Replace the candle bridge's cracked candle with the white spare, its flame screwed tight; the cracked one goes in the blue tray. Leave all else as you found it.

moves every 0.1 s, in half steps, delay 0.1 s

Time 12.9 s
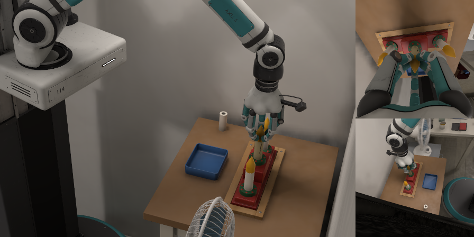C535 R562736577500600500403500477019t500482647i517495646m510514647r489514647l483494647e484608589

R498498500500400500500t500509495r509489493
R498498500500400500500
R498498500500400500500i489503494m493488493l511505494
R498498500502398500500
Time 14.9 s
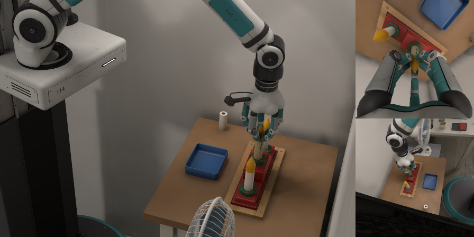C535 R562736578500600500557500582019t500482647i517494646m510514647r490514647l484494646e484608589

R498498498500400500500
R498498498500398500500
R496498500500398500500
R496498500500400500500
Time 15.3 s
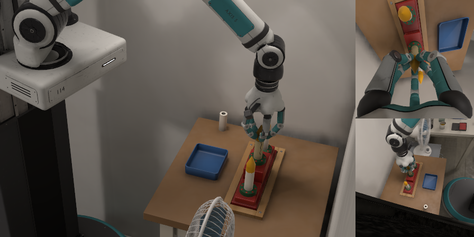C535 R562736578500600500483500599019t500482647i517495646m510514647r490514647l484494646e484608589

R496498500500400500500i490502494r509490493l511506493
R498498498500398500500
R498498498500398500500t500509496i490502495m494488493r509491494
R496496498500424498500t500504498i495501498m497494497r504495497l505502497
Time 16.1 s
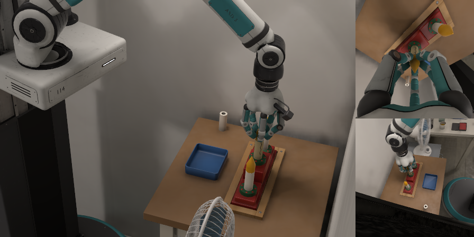C535 R562736578500600500413500550022t500481647i518494647m511515648r489515647l482494647e484608589

R498498500500602500500t500499499i502500499m501501499r499501499l499500499
R496498500500604500500t500495499i504499499m502504499r497503499l496499499
R496496500500604500500t500495500r497503500l496499500
R498496498500604500500t500497500i502499500m501502500r498502500l497499500
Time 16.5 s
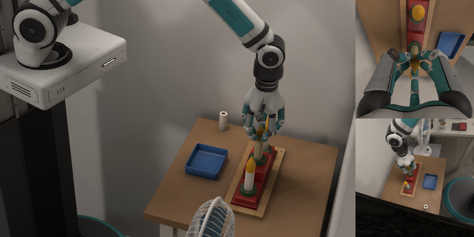C535 R562736578500600500474500597027t500478646i520493646m513517646r488517646l480493646e484608589

R498498498498604500500t500500501m501501501
R498500500500602500500i500500501r500501500
R498498500500602500500
R496498500500604500500l500500501
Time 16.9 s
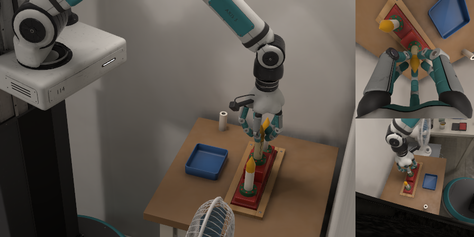C535 R562736577500600500559500581031t500477647i522492646m514519647r486519647l478493646e484608589

R496498500500604500500m500500499
R498498500500604500500
R498496498500604500500
R496498500500602500500
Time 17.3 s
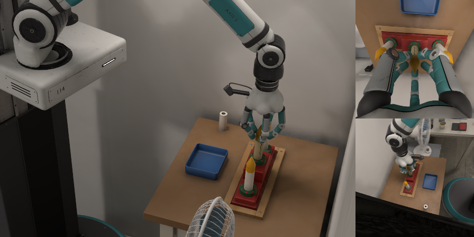C535 R562736578500600500597500524031t500477647i522493647m514519646r486519647l478493647e484608589

R496498500500602500500
R498498500500604498500
R498498498500604498500
R496498498500602500500
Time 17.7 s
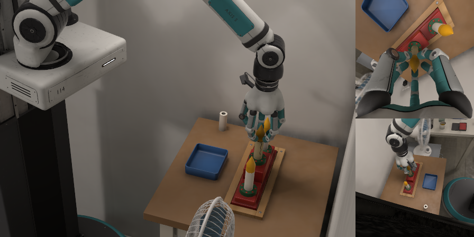C535 R562736578500600500580500440031t500477647i522493647m514519646r486519647l478493647e484608589

R498496500500604500500
R498496500500604500500
R498498500500602500500
R496498498500604500500
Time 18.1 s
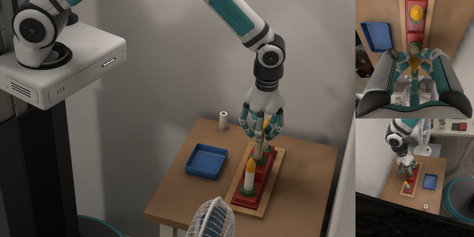C535 R562736578500600500523500403031t500477647i522493647m514519646r486519647l478493647e484608589

R496498500500604498500
R498498500500602498500
R498498500500602500500
R498498498500604500500
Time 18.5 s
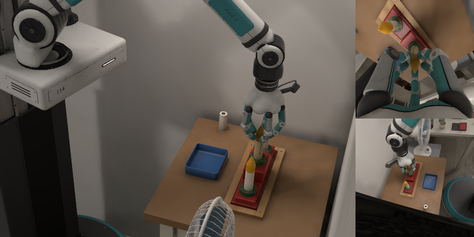C535 R562736578500600500447500415031t500477647i522493647m514519646r486519647l478493647e484608589

R496498498500604500500t500503500i498501500m499498501r501498500l503501500
R496496500500604500500t500506500i495502500m498497501r503496500l506502500
R498496500500590500500m497496500
R498498500500550500500t500506500i495502500m496495500r503496500l506502500
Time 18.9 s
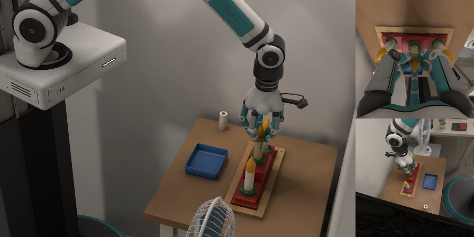C535 R562736578500600500401500485024t500481647i519494647m512517647r488517647l482494647e484608589

Rt500500499i495502500m496495499r503496500l502500499
Rt500503498i496501498m498497498r502497498l505501497
Rt500507496i492503495m495494495r504493495l509503494
Rt500508496i492503494m495494495r505493495l511503494
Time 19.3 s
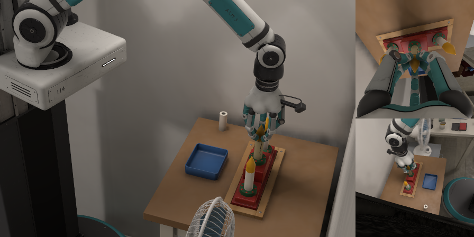C535 R562736578500600500400500491021t500481647i517494647m511515647r489515647l482494647e484608589

Rl510503495
R496496500500470498500r504493496
R496498500500426498500t500506497
R496498498500402500500i492502496m496493496
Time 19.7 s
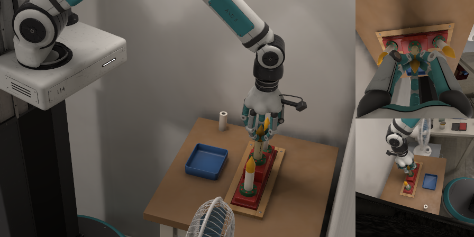C535 R562736578500600500406500465020t500483646i517495646m510515646r489515646l483494647e484608589

R498498498500398500500t500507497i491502496m495492496r505493496l510503495
R498498498500398500500t500509496i489503495m494491495r507491495l512504494
R496498500500398500500i488503494m494490494r507491494l513505493
R496498500500398500500
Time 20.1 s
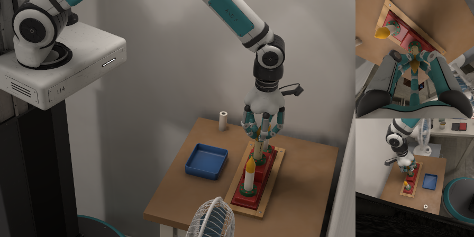C535 R562736578500600500450500414019t500483647i517495646m510515646r489514646l483494647e484608589

R498498498500396500500
R498498498500396500500
R498498498500398500500
R498498498500398500500
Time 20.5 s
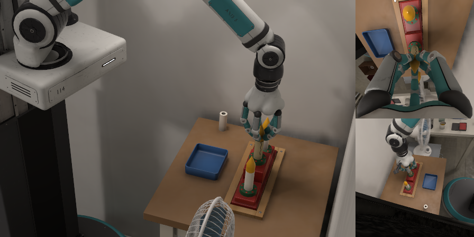C535 R562736578500600500526500403019t500483647i517495646m510514646r489514646l483495646e484608589

R498498500500396500500
R498498500500396498500
R498498500500398498500
R498498498500398500500
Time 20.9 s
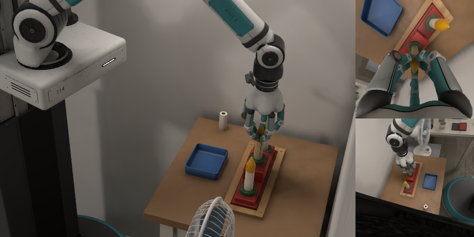C535 R562736578500600500587500451019t500483647i517495646m510514646r489514646l483495646e484608589

R498498500500398500500
R498498500500398500500
R498498500500396500500
R498498500500396500500
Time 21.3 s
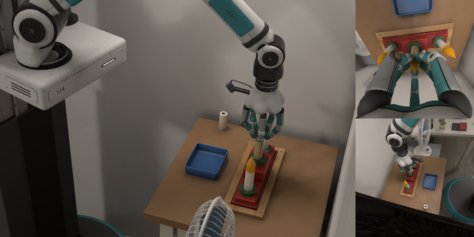C535 R562736578500600500596500526019t500483647i517495646m510514646r489514646l483495646e484608589

R498498500500398498500
R498498500500398498500
R498498500500396500500
R498498500500396500500
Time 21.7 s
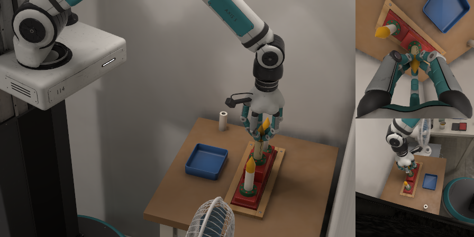C535 R562736577500600500549500587019t500483647i517495646m510514646r490514646l483495646e484608589

R498498500500398500500
R496498500500398500500
R496498500500396500500i488502493
R496498500500396500500
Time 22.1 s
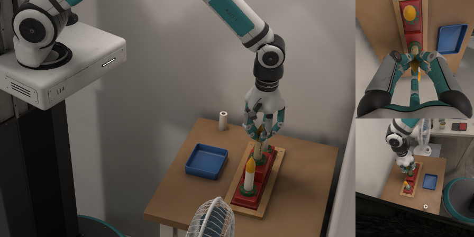C535 R562736577500600500472500596019t500483647i517494646m511514646r490514646l483495646e484608589

R496498500500398500500
R496498500500398500500m495491495l512504494
R496498500500412500500t500505498i493501497m497494497r504495497l507502497
R498496500502450500500t500501500i499500500m499499500r501499500l501500500
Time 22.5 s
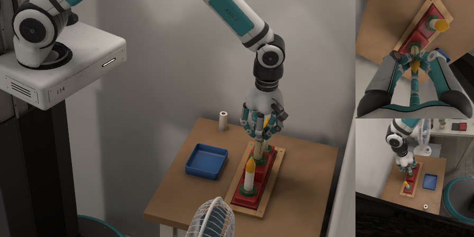C535 R562736578500600499413500549019t500483647i517494646m511514646r490514646l483495647e484608589

R498496500502498500500t500499500i501500500m500501500r500501500l499500500
R498496498500554500500r499501500
R496498498500590500500t500499499i500500499m500501499l499500499
R496498500500602500500i501500499m500501499r499500499
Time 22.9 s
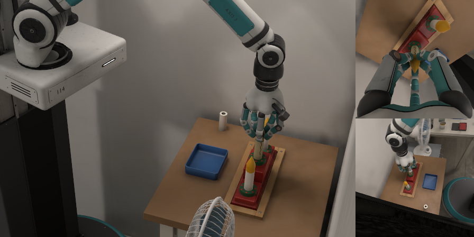C535 R562736578500600500421500561023t500481647i518494647m512516647r489516647l482494647e484608589

R498498500500604500500t500496500i504499500m502503500r498503500l496498500
R498496500500604500500t500496500i504499500m502503500r498503500l496498500
R498498498500604500500i503499500m501502500r499502500
R498498498500604500500i501500500m501501500r499501500l499500500
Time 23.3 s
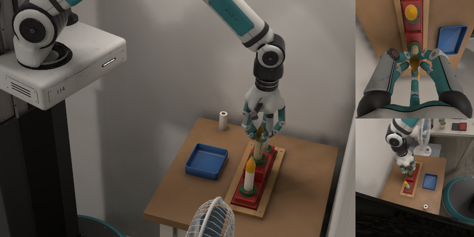C535 R562735578500600500489500599029t500477647i521493646m513518646r487518646l478493647e484608589

R496498500500602500500
R496498500500602500500
R498498500500604500500
R498498500500604500500
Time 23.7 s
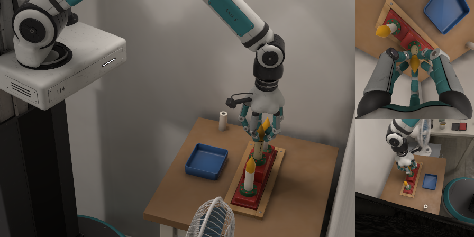C535 R562736578500600500563500578030t500476647i522493646m514519646r486519646l478493647e484608589

R498498500500604500500
R496496498500604500500
R496496498500602500500
R498498500500602500500
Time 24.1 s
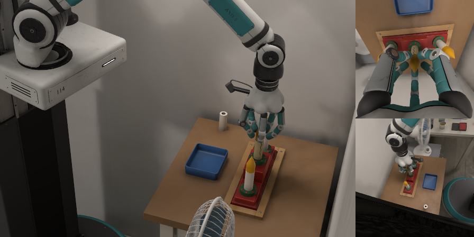C535 R562735577500600500600500509031t500476647i522493646m514519646r486519646l478493647e484608589

R498498500500604500500
R498498500500604498500
R496498498500604498500
R496498500500602500500
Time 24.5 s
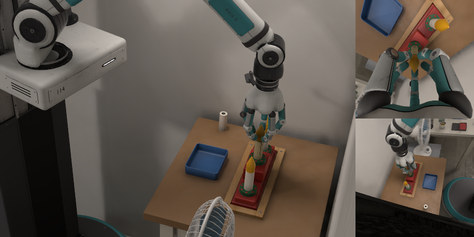C535 R562736578500600500577500436031t500476647i522493646m514519646r486519646l478493647e484608589

R498498500500602500500
R498498500500604500500
R498498498500604500500
R496498498500604498500
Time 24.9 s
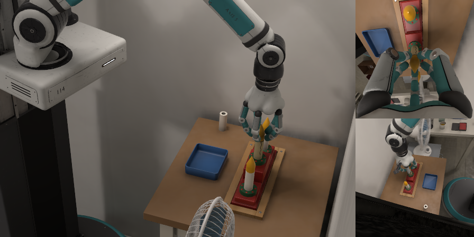C535 R562736578500600500508500400031t500476647i522493646m514519646r486519646l478493647e484608589

R496498500500604498500
R498496500500602500500
R498496500500602500500
R496498500500604500500t500502500m499499500r500499500l502500500
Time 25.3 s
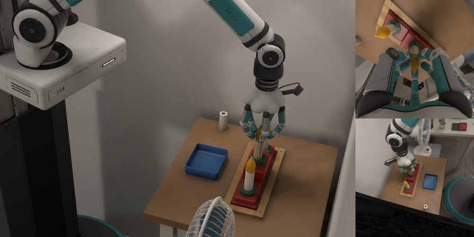C535 R562736578500600500434500424031t500476647i522493646m514519646r486519646l478493647e484608589

R496498500500604500500t500505500i496501500m498497500r502497500l505501500
R498498498500598498500t500505500
R498498498500564498500t500505500m497497500r503497500l505502500
Rt500505500i496502500m497497500r503496500l505502500
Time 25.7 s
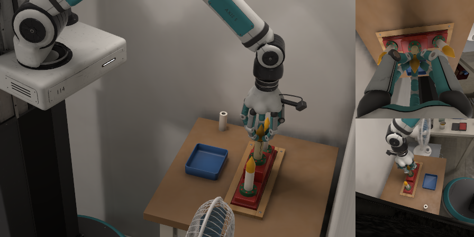C535 R562736577500600500401500488024t500481647i519494646m512516646r488516646l481494647e484608589

Rt500500499i496502500m497496500l500500499
Rt500500499i498501500m501500500r499500500l500500499
R496498500500496500500t500505497i496501497m497496497r503496497l507502496
R498498500500462500500t500509496i492502495m495493495r506493495l512504495
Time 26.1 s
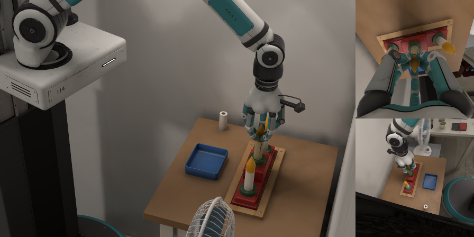C535 R562736577500600500400500492023t500481647i518494647m511515647r488516647l481494647e484608589

R498500500500422500500
R496498500500402500500t500508497i492502496r506493496
R496498498500398500500t500508497i491502496m494491495r506492495l511504495
R496498498500398500500t500509496i489502494m493490494r507491494l512504493
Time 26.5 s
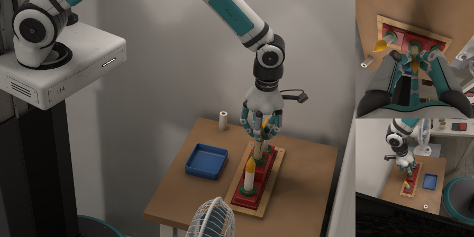C535 R562736578500600500421500438020t500483647i517495646m511515646r489515646l483495647e484608589

R496498498500400500500r507490494l513504493
R498498498500400500500
R498498498500398500500
R498498498500398500500r507491494l512505493
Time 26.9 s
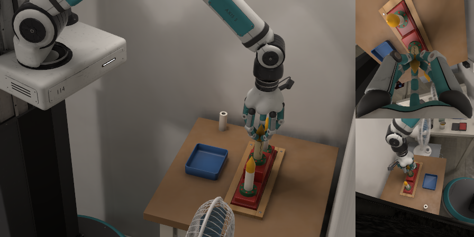C535 R562736578500600500487500401019t500483647i517495646m510515646r489514646l484494647e484608589

R498498500500400500500
R498498500500400500500
R498498498500398500500
R498498498500398500500
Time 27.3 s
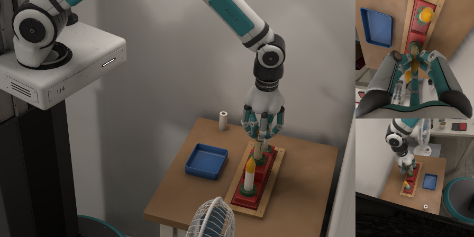C535 R562736578500600500568500427019t500483647i517495646m511515646r490514646l484495647e484608589

R498498500500400498500
R498498500500400498500
R498498500500398500500
R498498500500398500500
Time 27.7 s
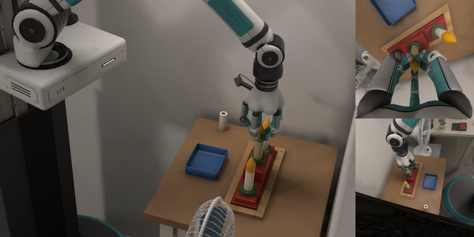C535 R562736578500600500599500485019t500483647i517495646m511515646r490514646l484495647e484608589

R498498500500400500500
R498498500500400500500
R498498500500398500500
R498498500500398500500i489501494r508491494
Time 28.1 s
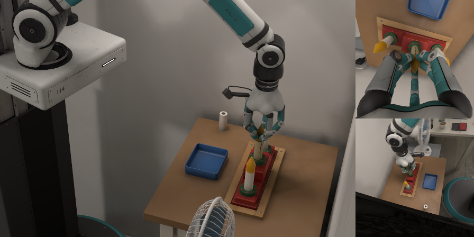C535 R562736577500600500575500566019t500483647i517495646m511515646r490514646l484495647e484608589

R498498500500398500500
R496498500500400500500
R496498500500400500500
R496498500500398500500
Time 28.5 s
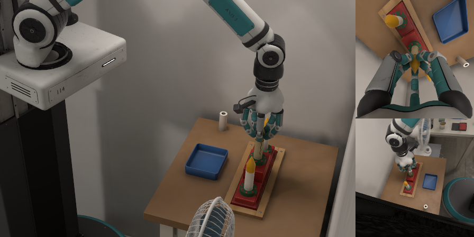C535 R562736577500600500517500599019t500483647i517494646m511515646r490515646l484495647e484608589

R496498500500398500500
R496498500500400500500
R496498500502400500500
R496498500502398500500
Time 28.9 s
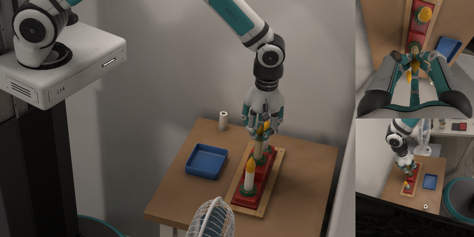C535 R562736578500600500443500582019t500483647i517494646m511514646r490514646l484495647e484608589

R498498498500402500500t500508496i491501495m494492495r506493495l510504495
R498498498500436500500t500503498i496500498m498497498r502497498l504501498
R496496500t500499500i501500500m501500500r500501500l499500500
R496496500500532500500
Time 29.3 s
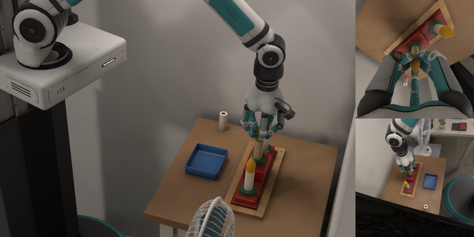C535 R562736578500600500407500538021t500482647i518494646m511515646r489515646l483495647e484608589

R496496500500580500500t500499500i501500500m500501500r500501500
R498498498500600500500m500501500r499500500l500500499
R498498498500602500500t500498500i502499500m501503500r498502500l498499500
R498498500500604500500t500496500i504499500m502503500r497503500l496498500
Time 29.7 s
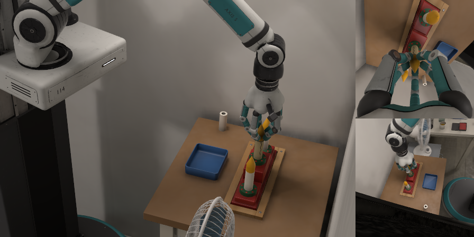C535 R562735578500600500444500583024t500480647i519494646m512516647r489516646l481495647e484608589

R496496500500604500500i503499500l496498500
R496498500500604500500m501501500r499501500
R498498498500604500500
R498498498500602500500t500500499
